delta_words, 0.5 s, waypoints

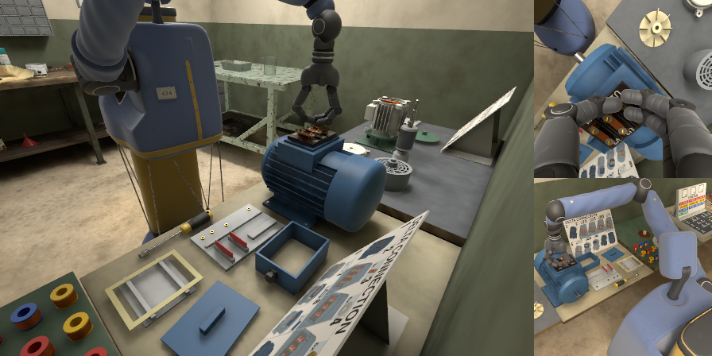R 156 269 802, 0 100 0, 100 0 -3, 0, tips 0 -13 159, 15 6 158, -15 12 161. Camera 534, 1 51 86, 100 -2 0

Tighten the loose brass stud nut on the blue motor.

R left 1 up 3 near 1 ccw 9 open 8t500495501i500505500m500505500
